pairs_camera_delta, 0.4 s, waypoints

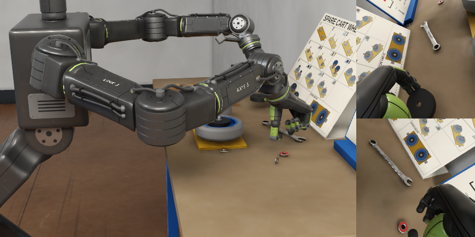R 254 49 1370, 2 94 33, 73 -24 64, 17, tips 17 24 107, 17 70 108, 6 43 74, -10 40 66, -21 39 60. L 247 -72 1743, 1 95 30, -58 -24 78, 51, tips 15 -14 125, 24 -80 125, 6 -80 125, -10 -43 56, -22 -42 51. Base. Camera 508, -2 -95 -31

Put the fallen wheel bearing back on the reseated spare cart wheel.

R: position x=+2 y=+47 z=+16 rotation rx=-0.3 ry=+0.0 rz=-0.3 grip=-1 index index_x=+0 index_y=-1 index_z=+0 middle middle_x=+0 middle_y=+0 middle_z=+1 ring ring_x=+0 ring_y=+0 ring_z=-1 little little_x=+1 little_y=+0 little_z=+0 | L: position x=+0 y=+0 z=+0 grip=-15 thumb thumb_x=+1 thumb_y=-13 thumb_z=-1 index index_x=-1 index_y=+6 index_z=-1 middle middle_x=+0 middle_y=+6 middle_z=-1 ring ring_x=+0 ring_y=+0 ring_z=+0 little little_x=+1 little_y=+0 little_z=+0 | base forward=+0 left=+0 turn_left=+0.0
